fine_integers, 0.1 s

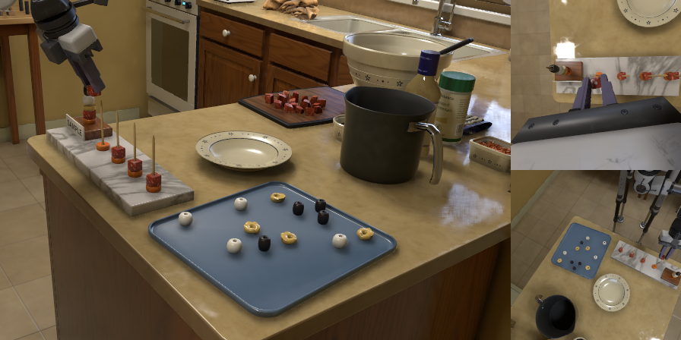R 665 214 155, 47 4 -88, 9 -100 0, 18. Camera 142 -720 466, 66 63 -41, 71 -70 7
66456,21372,15516,-30267,-1334,-7560,1841

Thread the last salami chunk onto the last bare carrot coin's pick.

66846,21311,15416,-30276,-1310,-7565,1361
